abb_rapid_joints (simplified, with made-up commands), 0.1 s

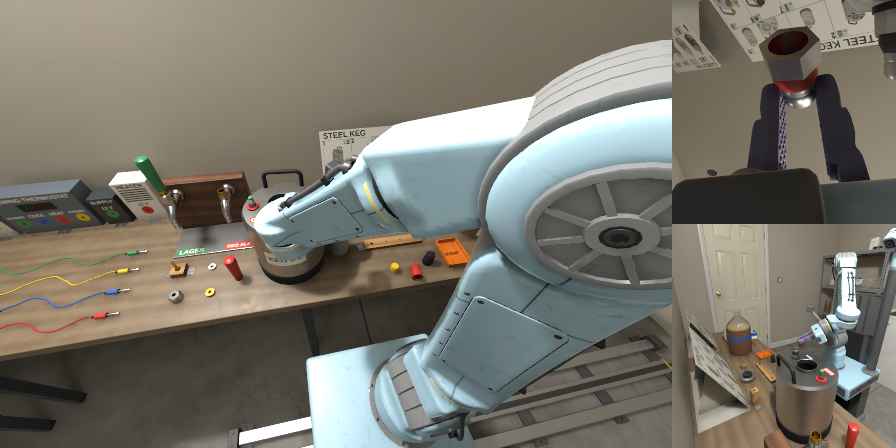R joints 85 1 128 136 -97 73 -74, 413 102 270, 73 -49 -49, 55 84 -2, 18. Torso joints 396. Camera 18 169 633, 67 -13 -73, -19 -98 0
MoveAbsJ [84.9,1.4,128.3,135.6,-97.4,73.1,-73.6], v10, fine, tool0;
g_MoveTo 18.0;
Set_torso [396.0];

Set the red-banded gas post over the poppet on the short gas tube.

MoveAbsJ [77.7,-10.5,120.9,131.7,-98.4,77.6,-68.8], v500, fine, tool0;
g_MoveTo 0.0;
